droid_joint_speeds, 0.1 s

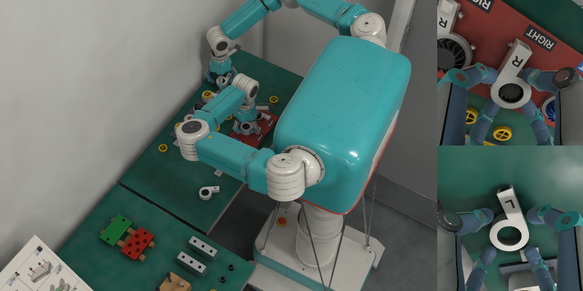R joints 82 38 -103 75 98 -59 -68, 520 -200 819, 0 0 -100, -48 88 0, 51, tips 0 -32 123, 32 0 123, 0 32 123, -32 0 123. L joints 77 11 -86 91 -106 78 -102, 335 -46 834, 0 -1 -100, -95 32 0, 34, tips 0 25 122, 24 0 121, 0 -23 121, -24 0 121. Torso joints 470. Base. Camera -232 948 2415, 32 -46 -83, -86 -50 -6

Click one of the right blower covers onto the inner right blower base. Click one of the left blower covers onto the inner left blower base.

[-0.01, -0.01, 0.00, 0.00, -0.01, 0.00, 0.02, 0.60, 0.000, 0.000, 0.000, 0.000, 0.000, 0.000, 0.000, 0.000, 0.000, 0.000, 0.000, 0.000, -0.04, -0.03, -0.04, -0.06, -0.03, -0.04, -0.02, 0.85, 0.000, 0.000, 0.000, 0.000, 0.000, 0.000, 0.000, 0.000, 0.000, 0.000, 0.000, 0.000, 0.000, 0.000, 0.000, 0.00]
